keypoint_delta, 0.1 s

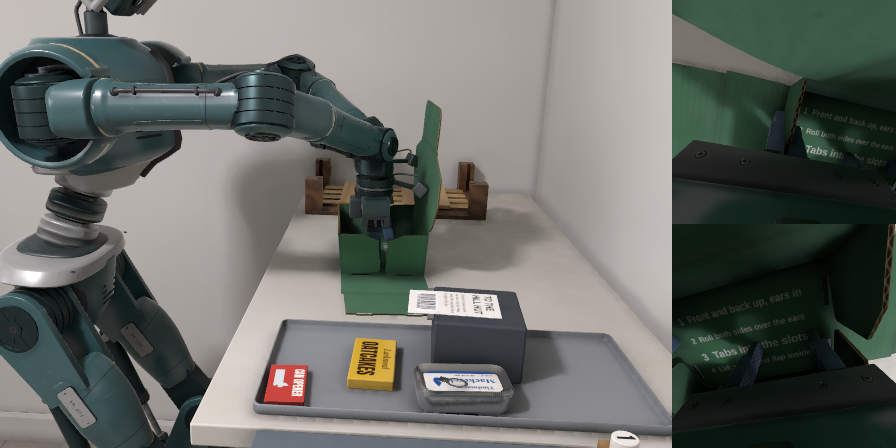R 75 395 1149, 0 100 0, -1 0 -100, 65. L 114 393 1294, 25 97 0, 0 0 -100, 3. Base. Camera 410, 0 28 96, 100 -2 0

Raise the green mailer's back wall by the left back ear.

R501506499498501475498501525 L507510501493502502493502493 B500500500
